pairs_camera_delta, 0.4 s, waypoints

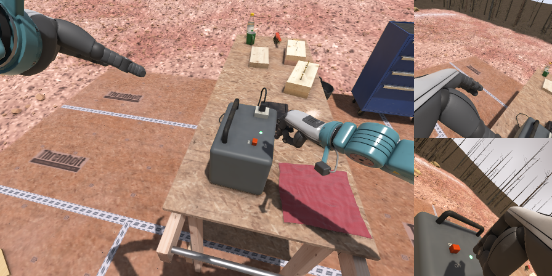R 203 -7 584, -27 34 90, -45 -87 19, 0, tips 21 44 80, 18 46 124, 6 44 74. L -140 -120 322, 60 7 79, 70 42 -57, 96, tips 15 12 123, 21 -106 124, 4 -106 125. Camera 660, 0 -73 -68

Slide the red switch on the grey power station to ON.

R: position x=+4 y=-4 z=-13 rotation rx=-0.1 ry=-0.1 rz=+0.0 thumb thumb_x=+0 thumb_y=+0 thumb_z=+0 index index_x=-1 index_y=+3 index_z=+1 middle middle_x=+0 middle_y=+0 middle_z=+0 | L: position x=+0 y=+0 z=+0
